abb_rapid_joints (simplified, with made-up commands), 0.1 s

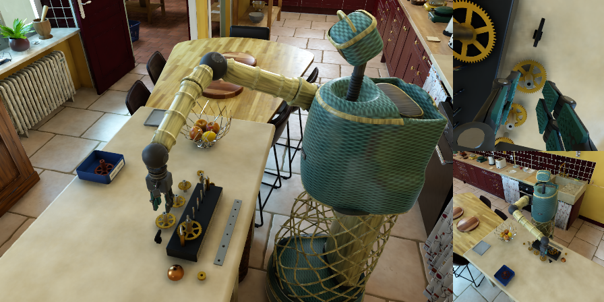R joints 113 5 63 80 118 71 -5, 778 177 111, 0 1 -100, 94 -33 0, 37. Torso joints 642. Base. Camera 615 1070 1037, -7 -79 -61, -100 9 0
MoveAbsJ [112.7,4.6,63.4,80.0,118.1,71.4,-5.2], v10, fine, tool0;
g_MoveTo 37.0;
Set_torso [642.4];
Set_base [0.0,0.0,0.0];

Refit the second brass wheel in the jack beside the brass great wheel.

MoveAbsJ [111.3,4.2,62.4,80.2,116.7,70.0,-4.8], v200, fine, tool0;
g_MoveTo 35.5;
